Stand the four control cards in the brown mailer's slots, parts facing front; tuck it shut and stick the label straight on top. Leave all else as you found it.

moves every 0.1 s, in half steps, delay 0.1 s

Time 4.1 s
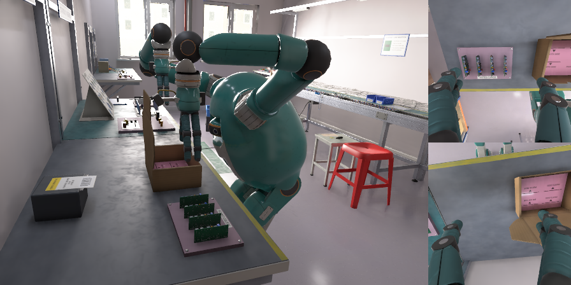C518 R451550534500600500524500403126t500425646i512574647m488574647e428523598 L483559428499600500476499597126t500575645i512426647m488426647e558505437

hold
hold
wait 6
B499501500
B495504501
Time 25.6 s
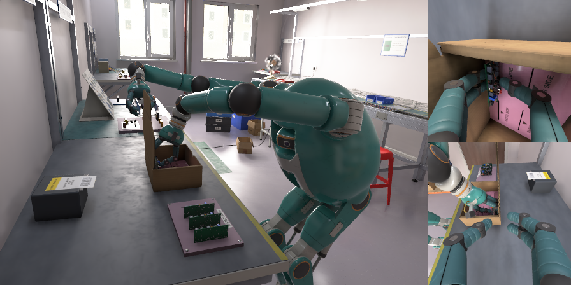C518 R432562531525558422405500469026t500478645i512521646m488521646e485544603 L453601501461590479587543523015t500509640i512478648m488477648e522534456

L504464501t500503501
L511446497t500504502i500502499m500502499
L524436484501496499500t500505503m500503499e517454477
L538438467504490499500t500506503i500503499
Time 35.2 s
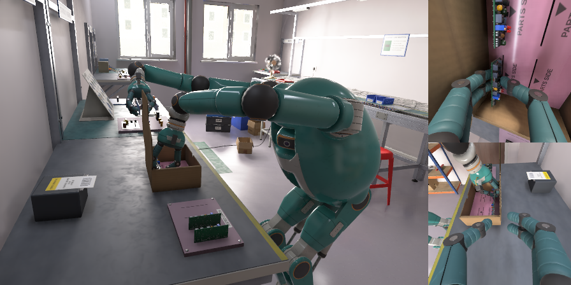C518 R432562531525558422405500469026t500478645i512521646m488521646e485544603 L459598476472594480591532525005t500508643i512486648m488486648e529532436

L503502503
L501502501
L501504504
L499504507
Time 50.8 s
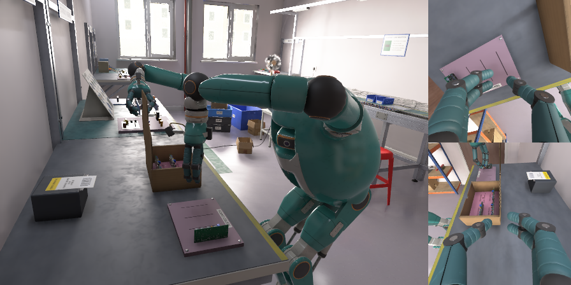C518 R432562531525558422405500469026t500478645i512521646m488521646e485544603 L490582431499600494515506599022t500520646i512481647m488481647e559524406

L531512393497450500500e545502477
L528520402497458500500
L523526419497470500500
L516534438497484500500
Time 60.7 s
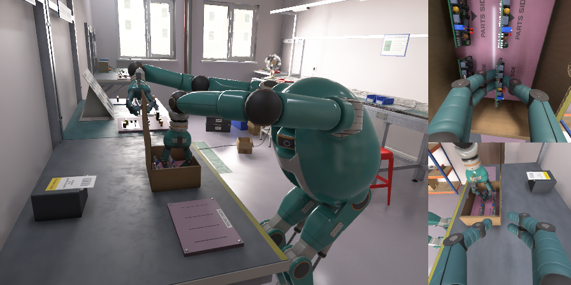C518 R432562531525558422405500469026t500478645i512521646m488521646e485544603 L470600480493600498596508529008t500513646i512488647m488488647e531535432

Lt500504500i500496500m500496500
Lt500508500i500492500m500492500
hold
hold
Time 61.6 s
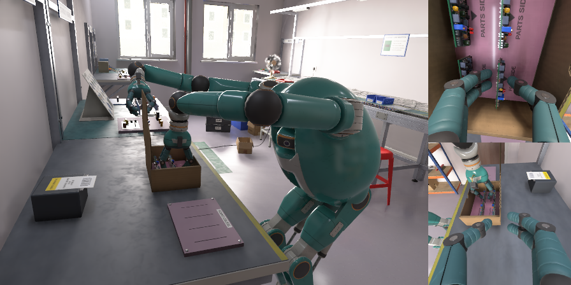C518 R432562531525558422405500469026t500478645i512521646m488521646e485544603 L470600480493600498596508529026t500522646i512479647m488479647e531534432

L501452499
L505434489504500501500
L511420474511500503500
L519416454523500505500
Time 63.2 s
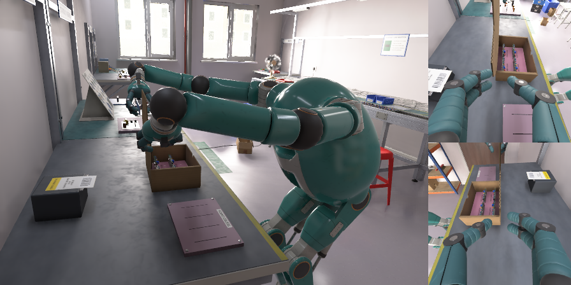C518 R432562531525558422405500469026t500478645i512521646m488521646e485544603 L463562438476558578596500529026t500522646i512479647m488479647e548542410

hold
L500502500
hold
hold
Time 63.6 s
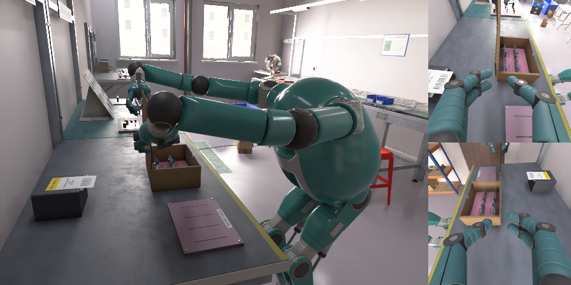C518 R432562531525558422405500469026t500478645i512521646m488521646e485544603 L462562438476557579596500529026t500522646i512479647m488479647e547542411

R501508496500502500500 L494506506
R503520489500504500500 L489512514
R504532482500504500500 L483522526
R507538473499504499500 L482528536
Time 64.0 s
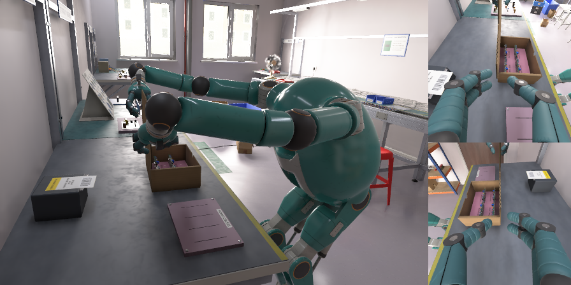C518 R432564530524558422405500470026t500478645i512521646m488521646e485545604 L460564439476557578596500529026t500522646i512479647m488479647e546543412

R509538467 L485528536
R509532464 L488524533
R508522472 L492516523500502500500
R504512482 L497508511
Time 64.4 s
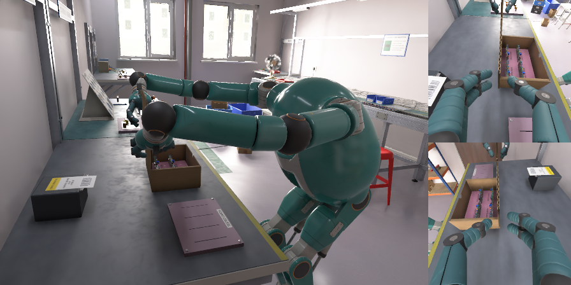C518 R434572523523557421404500472026t500478645i512521646m488521646e485550604 L457569447476557578596500529026t500522646i512479647m488479647e544546413

R501506493
hold
hold
hold
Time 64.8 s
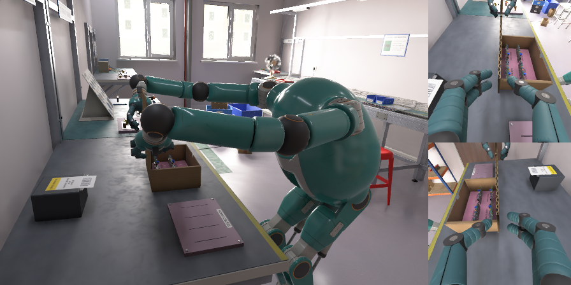C518 R434574521523557421404500472026t500478645i512521646m488521646e485551603 L457570448477557579596500528026t500522646i512479647m488479647e544547414

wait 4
Rt500505500i500496500m500496500 Lt500494500i500505500m500506500
hold
Rt500505500i500496500m500496500 Lt500494500i500505500m500506500
Rt500505500i500496500m500496500 Lt500494500i500505500m500506500
Rt500505500i500496500m500496500 Lt500494500i500505500m500506500
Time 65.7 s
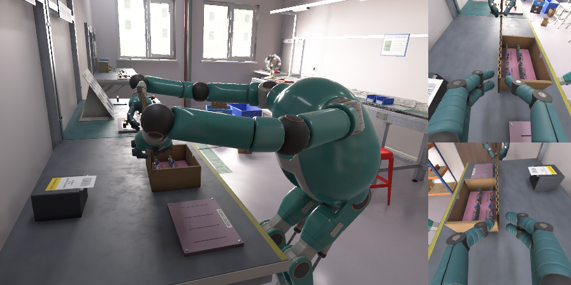C518 R434574521523557421404500472018t500483645i512518646m488518646e485551604 L457570448477557579596500528016t500517646i512483647m488484647e544547414

Rt500505500i500496500m500496500 Lt500494500i500505500m500506500
Rt500505500i500496500m500496500 Lt500494500i500505500m500506500
Rt500505500i500496500m500496500 Lt500494500i500505500m500506500
Rt500505500i500496500m500496500 Li500506500
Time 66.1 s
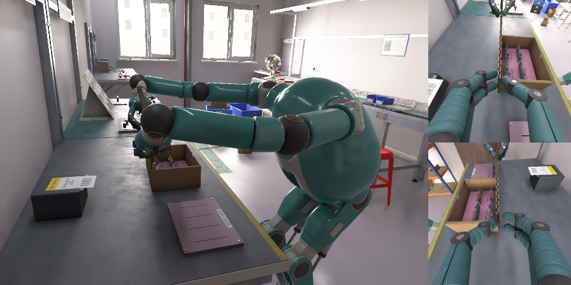C518 R434574521523557421404500472008t500488645i512513646m488513646e485551604 L457570448477557579596500528003t500510646i512489647m488491647e544547414

Rt500499500i500496500m500496500 Lt500500499i500506500m500501499
Rt500498500i500495500m500495500 Lt500495497i500503498m500505497
Ri500495500m500495500 Lt500490495i500505496m500508496
Ri500495500m500495500 Lt500486494i500507496m500510496
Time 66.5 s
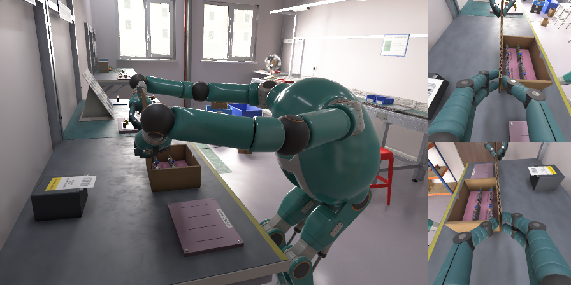C518 R434574521523557421404500472002t500490646i512509647m488509647e485551604 L457570448477557579596500528000t500509646i512492648m488492647e544547414

Rt500505498i500499499m500499499
Rt500510496i500497498m500497498 Lt500488495
Rt500513494i500495496m500495496 Lt500489495
R500500500500506500500t500511495i500493497m500494497 L500500500500494500500
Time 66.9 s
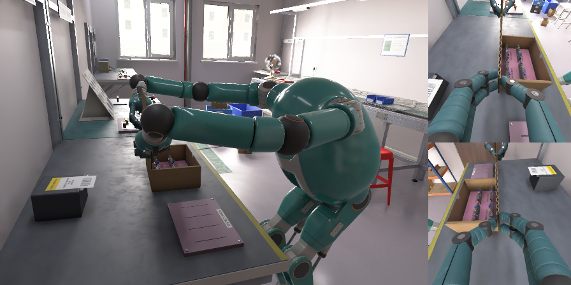C518 R434574521523557421404500472000t500490645i512507646m488507646e485551604 L457570448477557579596500528000t500507646i512492647m488492647e544547414

R506500500500516500500m500493497 L506500503500484500500e538494467
R514498503501528501500 L513500507500472500500
R523500502501540501500m500492497 L519500510499460499500
R525500500500546500500i500493497e540478586 L521502512500452500500
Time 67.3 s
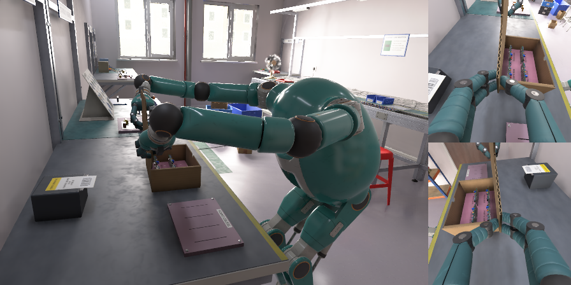C518 R435574521514558420401500483000t500492645i512507646m488507646e488552611 L457570449468557575592500539000t500507646i512492647m488492647e551546408

R527500498499550499500 L520502517500450500500
R528502494499550499500 L520502519500450500500m500512495
R527502490499548499500e526448536 L517500522500452500500e549448486
R524502487499542499500t500508497m500489495 L513500521501458501500e532446495
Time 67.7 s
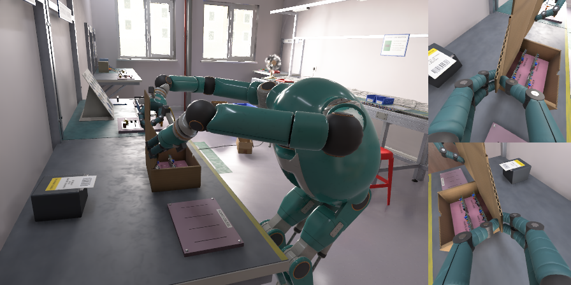C518 R439574521483558420402499520000t500492644i512506646m488509647e496545627 L461570451443558558571501570000t500507645i512492646m488490648e567540398

R521502487500538500500 L510500521501462501500
R518502484500534500500e499492499 L507500521500466500500
R517504483500534500500e490512490 L507500524500466500500
R517504480500538500500 L506502525500464500500
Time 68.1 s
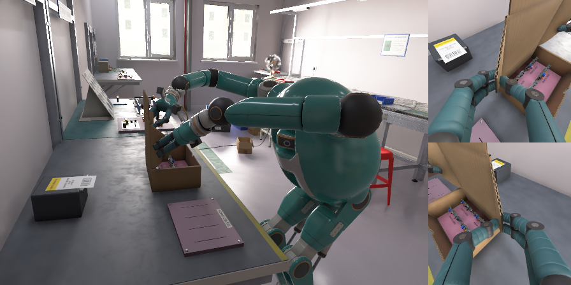C518 R444573520460557428412499548000t500492645i512507646m488508646e499537630 L464570454428558538548501588000t500506645i512492647m488491648e573530398

R517502477500540500500 L505500527500462500500e472512509
R515502473499540499500e468522455 L500500528500460500500e459520511
R515504470499542499500 L499500533499458501500e447512521
R517506471500540500500 L498502537499462501500i500509496
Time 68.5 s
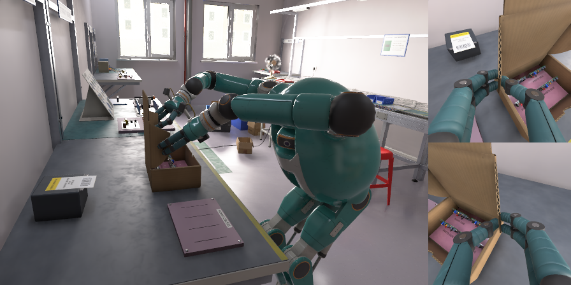C518 R448573517442557442429500571000t500492645i512508646m488507646e495540625 L466571459420558517521500598000t500507645i512491647m488492647e568530399

R515506470501532501500i500491496m500492497 L496502535500468503500
R515512476500524503500e474532441 L500508531500476503500
R518522484500514503500e484548462 L510516527499486504500t500490495i500512496m500510496
R521530495500506503500i500491497m500494498e494554480 L519526521i500511496m500509496
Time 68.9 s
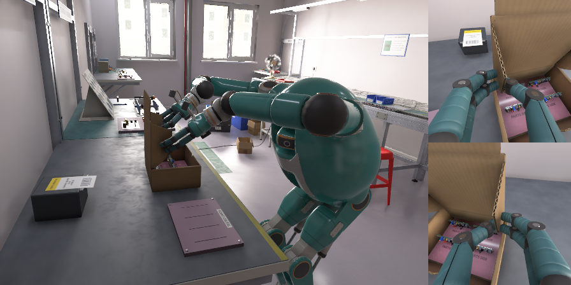C518 R452574512429556457448500585000t500491645i512509646m488506645e488546612 L466571465418557498497500600000t500507646i512489647m488493647e557532405

R523536502500500506500e501554496 L523532517497502503500
R520540505500494506500e507556510 L521536512496508504500
R514538505501490504500e512556517 L518534507496512504500
R509532508503486506500e516546527 L514530503496516504500
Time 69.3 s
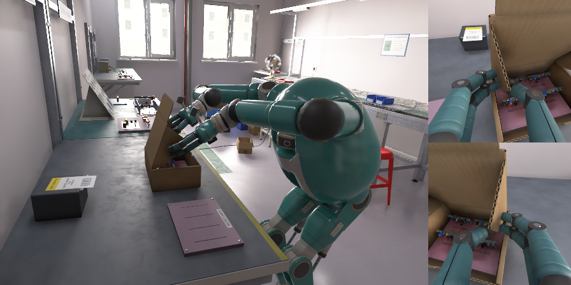C518 R457579513426552457449499586000t500491646i512509646m488505646e488557612 L471576467415553496496501600000t500508646i512488646m488494647e557536405

R506528508503482506500e520538536 L510530498496520504500
R502526507503480506500e523536536 L506528497496522504500
R499522507502478507500t500511495m500496498e526526542 L504526496494522503500
R499520507503480506500 L503524494496520501500
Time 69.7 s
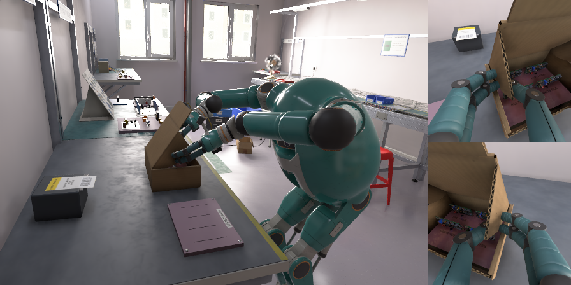C518 R459584515429548448439496579000t500491646i512509646m488505646e493565619 L474581467412548505508504600000t500508646i512489646m488494647e563539400

R497514506501486504500 L500520497497516500500
R497512503501492501500 L499518499497510500500
Lt500488494m500507497
R496510501504498499500
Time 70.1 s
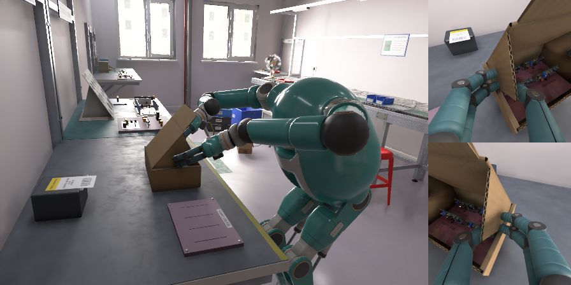C518 R460586516433545441432494573000t500490646i512509646m488505645e496566625 L475583466412545513518507598000t500508646i512489646m488494647e568540398

hold
hold
R497502500500500500500
hold
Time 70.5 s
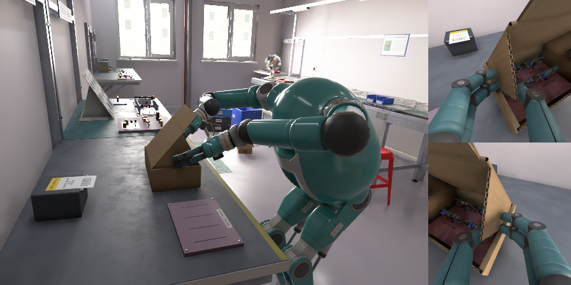C518 R460586516433545440431493572000t500490646i512509646m488505645e496566626 L475583466412545513518507598000t500508646i512488646m488494647e568540398

hold
Rt500512494m500497499
R500500500500500500500
hold
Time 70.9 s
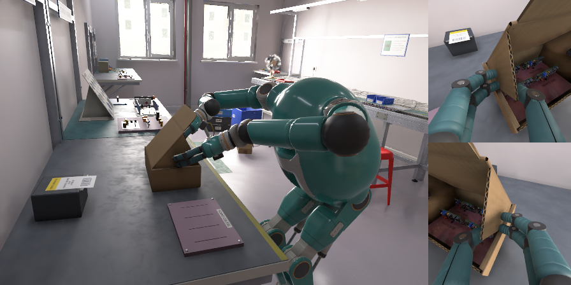C518 R460586516433544440431493572000t500490646i512509646m488505645e496567626 L475583466412545513518507598000t500508646i512488646m488494647e568540398

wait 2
Rt500509496i500493498m500498500 Lt500485493i500515495m500508497
Rt500503499i500498500m500499500 Lt500480489i500518493m500512495
Rt500499500i500501500m500501500 Li500519493
Rt500498500i500502500m500503500 Li500519492
Rt500497500i500504500m500504500
Rt500495499i500505500m500506500
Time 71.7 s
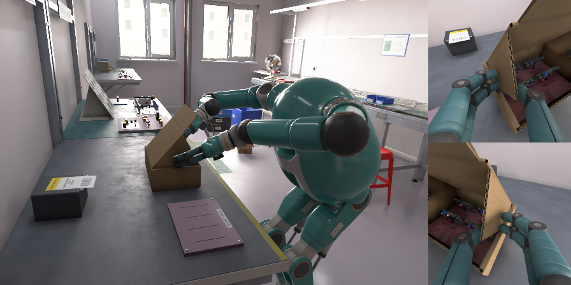C518 R460586516433544440431494572003t500488647i512511646m488506645e497567626 L475583466412545513518507598000t500508646i512489646m488494647e568540398

R497502500t500488499i500514500m500514501
R497502500t500481499i500520500m500522501
Rt500476499i500525500m500527501
Rt500479499i500521500m500524500
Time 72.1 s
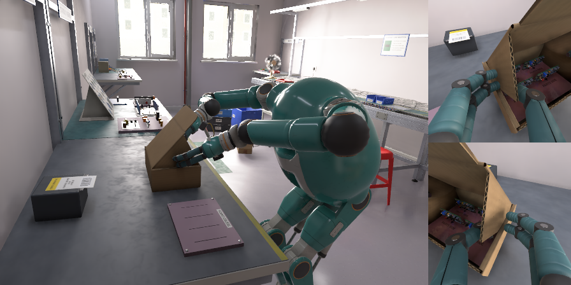C518 R460586516433544440431493572027t500477646i512522646m488519646e497567626 L475584466412545513518507598000t500508646i512489646m488495647e568540398

Ri500513500
Rt500494500
hold
hold
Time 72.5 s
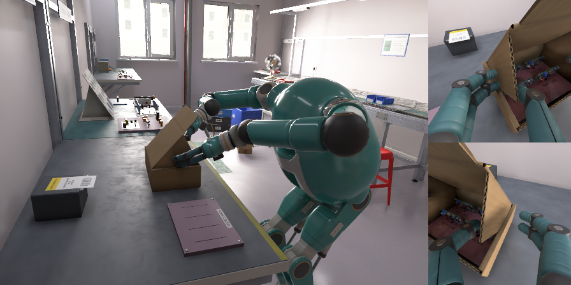C518 R460586516433544440431493572068t500457645i512542647m488541646e497567626 L475584466412545513518507598000t500508646i512489646m488495647e568540398

R500502500501498499500m500501500
R501504504504490496500 Lt500479488
R503506508507482496500
R510502515508470497500
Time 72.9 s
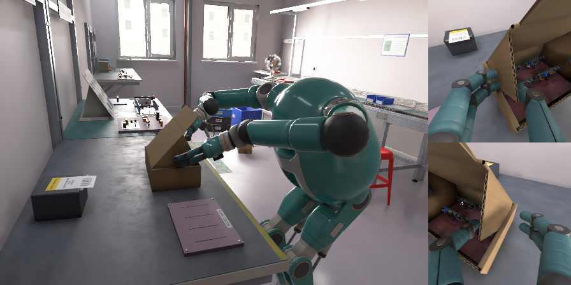C518 R460586516437547438428493569069t500456645i512543647m488542646e497565627 L475584466412545513518507598000t500508646i512489646m488495647e568540398

R516498521510458496500
R512494531511458494500
R503494537513462493500e530410535
R495492540514466494500e526418525
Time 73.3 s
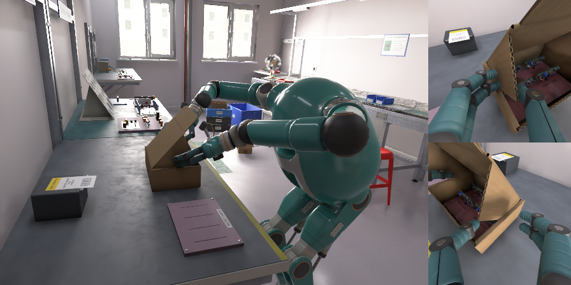C518 R463586522458554427411491545069t500456645i512543647m488543646e503552637 L475584466412545513518507598000t500508646i512489646m488494647e568540398

R488486541514472494500e522448518 Le497500500
R487486543517474491500e514478511
R492464540517476491500e509490506
R499438533515478490500
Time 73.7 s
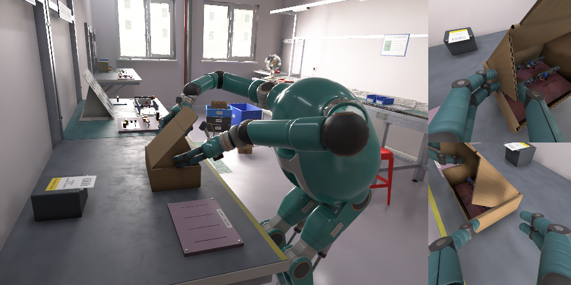C518 R461583531476564427404492525069t500456645i512543647m488543646e508540641 L475584466412545513518507598000t500508646i512489646m488494647e568540398

R497416517515480487500
R490396496514480486500
R481394476515480481500
R471398461517480480500
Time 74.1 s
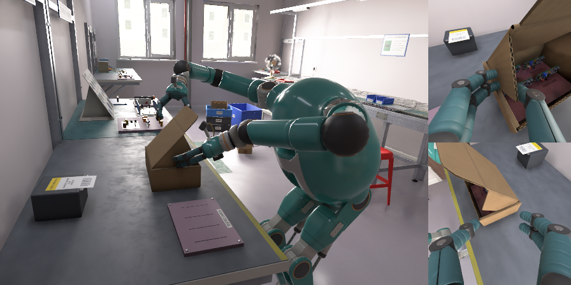C518 R460563533493572431400500510069t500456645i512543647m488543646e504538637 L475584466412545513518507598000t500508646i512489646m488494647e568540398

R475418442517480480500
R486440428517480480500e444464371
R503470411515482481500
R518496398514486486500
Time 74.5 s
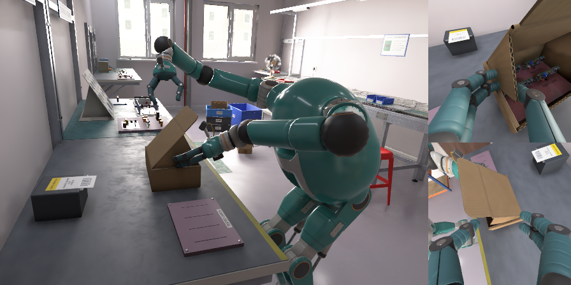C518 R456546520515580441401515495069t500456645i512543647m488543646e490533612 L475584466412545513518507598000t500508646i512489646m488495647e568540398

R525520405511490489500
R527528423507494493500
R526530453503496497500
R524528478
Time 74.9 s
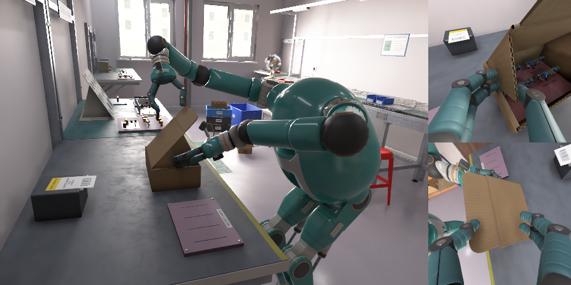C518 R463551501526582449403523489069t500456645i512543647m488543646e485531591 L475584466412545513518507598000t500508646i512489646m488495647e568540398

R520530497499500499500
R517530505
R514532505
R513536504501500501500t500499500e502508521
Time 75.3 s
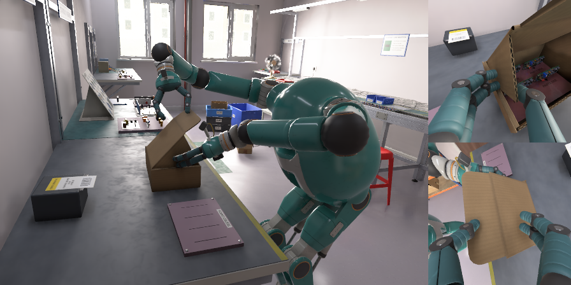C518 R467556500526582449404524488069t500456645i512543647m488543646e484535592 L475584466412545513518507598000t500508646i512489646m488494647e568540398

R507536504499500507500e502510524
R501534501497500511500 Lt500478487i500518493m500510495
R497534500496500516500
R493528499496500518500
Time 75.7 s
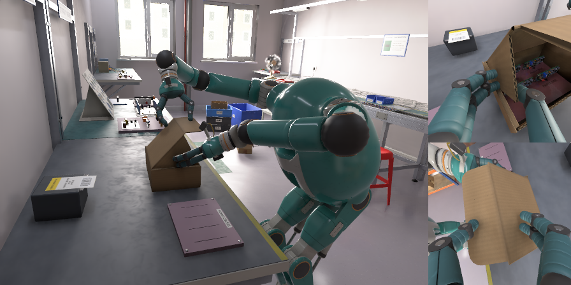C518 R469563501522582447402519488072t500454645i512543647m488543646e484537596 L475584466412545513518507598000t500508646i512489646m488494647e568540398

R491524497496500516500t500503500 Li500517494
R490522496496500513500t500504501
R491518497497500509500t500505501 Li500518493m500510496
R492512500499502507500t500506501
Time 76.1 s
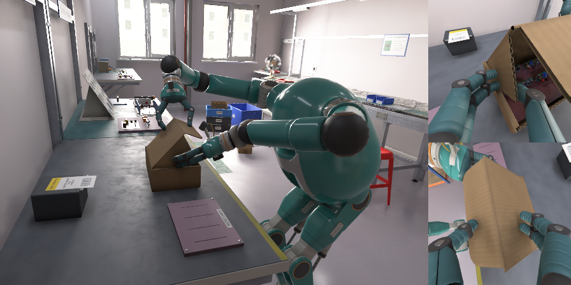C518 R468567500514582445401509487073t500453645i512543647m488543646e485539600 L475584466412545513518507598000t500508646i512489646m488494647e568540398

R493508499
Rt500506500
hold
Rt500507500
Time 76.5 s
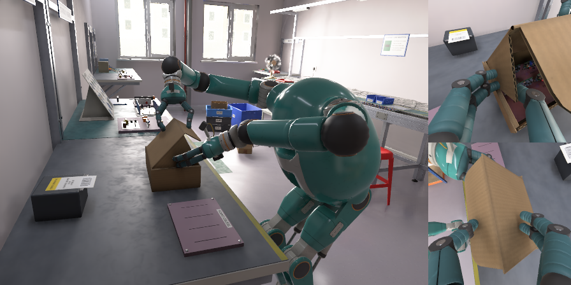C518 R467567500513582444401507488072t500454646i512543647m488543646e485540601 L475584466412545513518507598000t500508646i512489646m488494647e568540398

L499502499500500500500
hold
Rt500507499
hold
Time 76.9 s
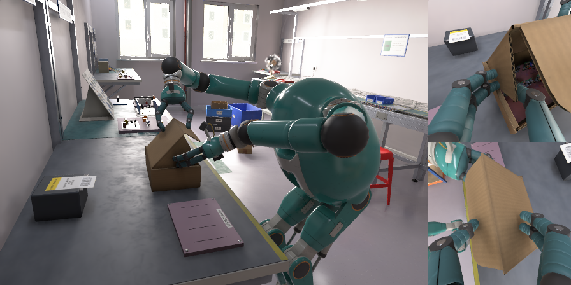C518 R467568500513582445401507488071t500455646i512543647m488543646e485540601 L475584466411544513518506598000t500508646i512489646m488494647e568541398

Rt500507499 L500500500500500500500
Rt500507500
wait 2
Rt500507500
Lt500487494i500510497m500506498
Lt500499500i500501500m500501500
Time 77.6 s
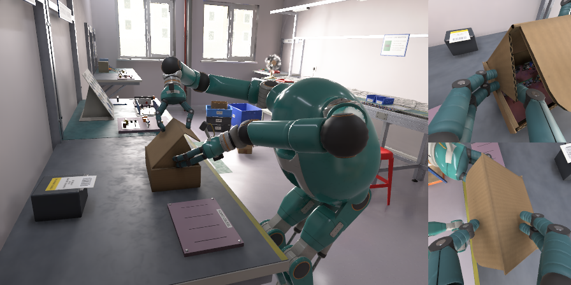C518 R467568500513582445401507488070t500456645i512543647m488543646e485540601 L475584466411544513517506598000t500508646i512489647m488494647e568541398

Rt500507500 Lt500501500i500499500m500499500
Lt500502500i500497500m500497500
Lt500503499i500496500m500496499
Lt500508499i500493500m500491499
Lt500515499i500485499m500484499
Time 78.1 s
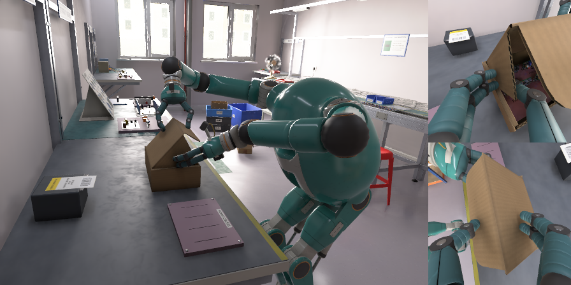C518 R467568500513582445401507488069t500457646i512543647m488543646e485540601 L476584466411544513518506598005t500511646i512486647m488491647e568541398

Lt500514500i500488500
Rt500505500 Lt500509500i500494500
hold
Li500501500
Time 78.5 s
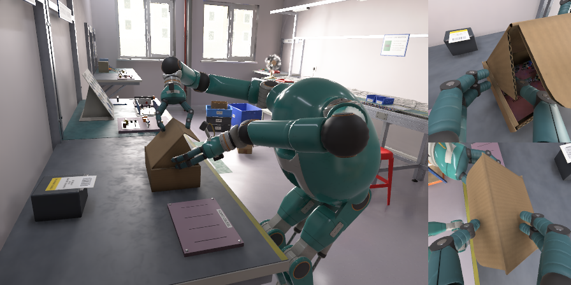C518 R467568500513582444401507488069t500457646i512543647m488543646e485540601 L475584466411544513518506598033t500525646i512474647m488477646e568541398

hold
Rt500504500 L501504499499506496500
L510506498496518493500
L524504498496530493500
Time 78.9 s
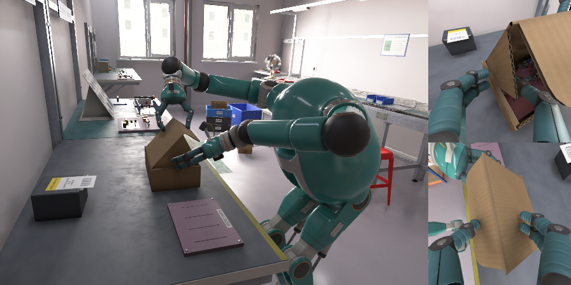C518 R467568500513582444401507488069t500457646i512543647m488543646e485540601 L476584466413546516521507597034t500526646i512475647m488475646e569540398

L537500497496540490500
L538496492496542490500
L525494485496530493500
Rt500503499 L514496483496520493500e524456504
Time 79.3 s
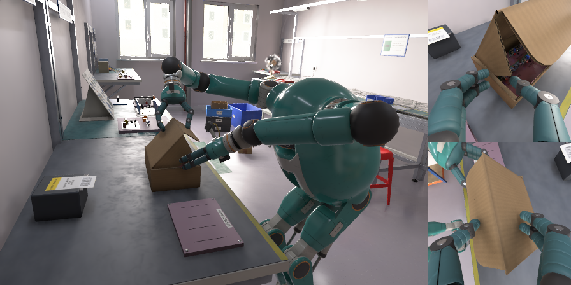C518 R467568500513582444401507488069t500457646i512543647m488543646e485540601 L483584465423552537547508588034t500526646i512475647m488475646e580533395

L511498480496518490500
L511496480494518492500
L507496476494516492500
Rt500504500 L502496475496512490500
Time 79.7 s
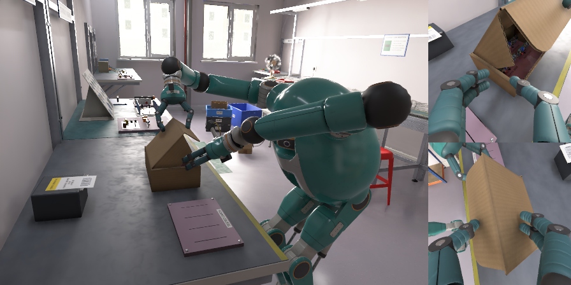C518 R467568500513582444401507488069t500456645i512543647m488543646e485540600 L486583461431558544559509580034t500526646i512475647m488475646e584524396

L501496476497510492500
Rt500503501 L501496479497512492500
L502494477498512490500
L498492476500510489500
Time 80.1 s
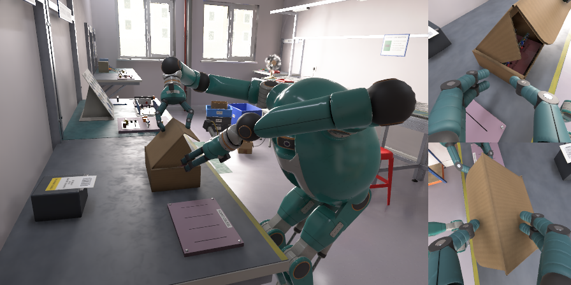C518 R467568500513582444401507488069t500456645i512543647m488543646e485540600 L486582456439563548566507575034t500526646i512475647m488475646e586523396

L474474466511500477500
L443456461526488464500
L416458477537480453500
L400472500543474447500
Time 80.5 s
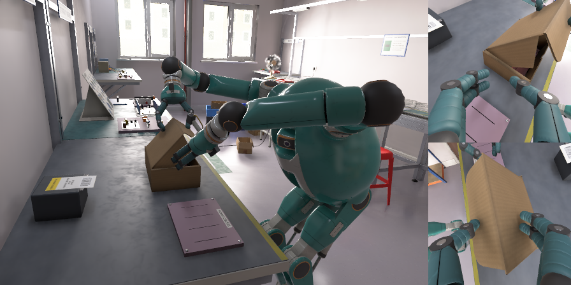C518 R467567500513582444401507488069t500456646i512543647m488543646e485540601 L479575449450567555562483576034t500526646i512475647m488475646e581524397

L396484516539470448500e376502556
L401494519533472449500
L409506528529474453500
L420532545525476457500
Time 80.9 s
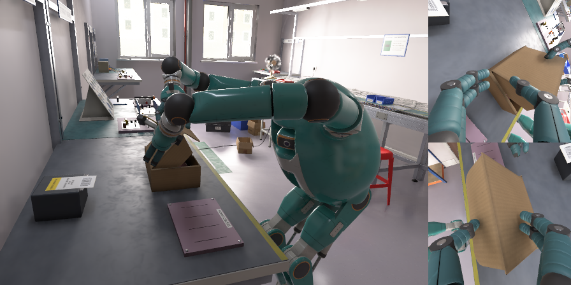C518 R467568500513582445401507488069t500456646i512543647m488543646e485540600 L458572453466567566532442575034t500526646i512475647m488475646e555525409

L433550558519480463500
L447566563514484469500
L464570560511488477500
R496504499 L484568548505492489500
